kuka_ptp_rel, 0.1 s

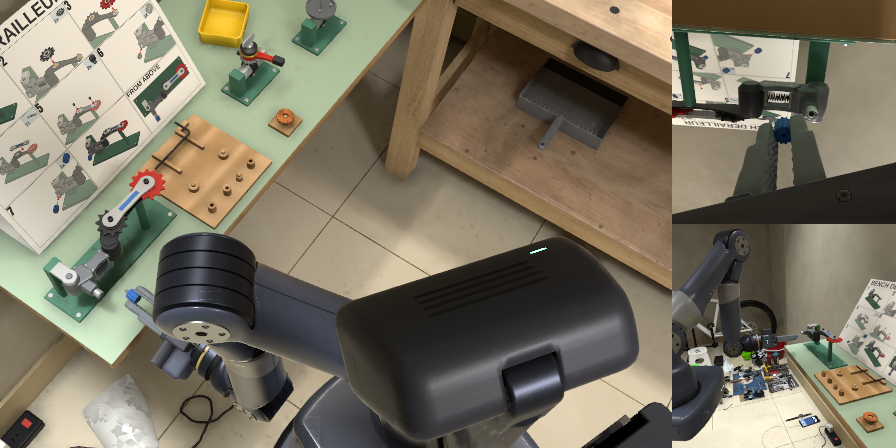R joints -56 56 127 -145 93 -19, 403 275 69, 94 35 0, -32 88 -35, 14. Torso joints 420. Base. Camera -107 352 1147, 37 -31 -87, -56 -83 6

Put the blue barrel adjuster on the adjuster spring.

PTP_REL {A1 -0.01, A2 0.13, A3 -0.21, A4 0.00, A5 -0.08, A6 -0.06}
GRIP(9.0)
